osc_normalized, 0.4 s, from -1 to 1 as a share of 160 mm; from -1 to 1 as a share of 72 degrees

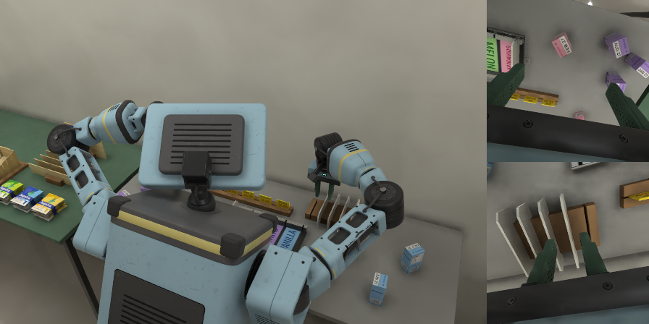R 587 -183 121, 0 1 -100, -1 100 1, 32. L 325 261 273, 0 0 -100, -1 100 0, 110. Base. Camera -495 -457 1104, 70 38 -61, 44 -90 -5

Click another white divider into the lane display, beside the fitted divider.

[0.140, 0.003, -0.313, 0.000, 0.000, 0.000, 0.70, 0.000, 0.000, 0.000, 0.000, 0.000, 0.000, -1.00, 0.000, 0.000, 0.000]
